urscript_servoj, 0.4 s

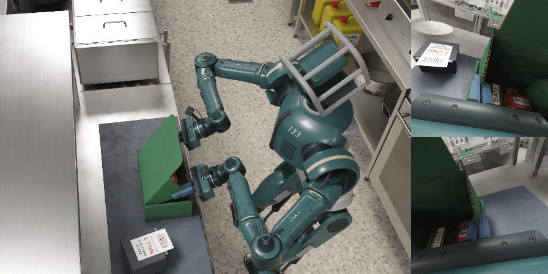R joints 78 38 -87 129 -165 94 90, 506 -111 136, 90 -4 -43, -5 -100 -2, 2. L joints 79 38 -88 129 -164 91 91, 507 107 132, 90 1 -43, 2 -100 2, 2. Torso joints 372. Base. Camera 695 1098 1525, -18 -65 -74, -98 21 5
servoj([1.3625, 0.6570, -1.5187, 2.2468, -2.8761, 1.6392, 1.5717]) # right
rq_move(250) # right
servoj([1.3760, 0.6662, -1.5394, 2.2464, -2.8687, 1.5951, 1.5812]) # left
rq_move(250) # left
set_torso([0.372])
set_base([0.000, 0.000, 0.0000])

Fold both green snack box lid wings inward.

servoj([1.3641, 0.6535, -1.5181, 2.2435, -2.8576, 1.6361, 1.5615]) # right
rq_move(213) # right
servoj([1.3808, 0.6629, -1.5396, 2.2431, -2.8504, 1.5938, 1.5687]) # left
rq_move(255) # left
set_base([0.000, 0.000, -0.0001])
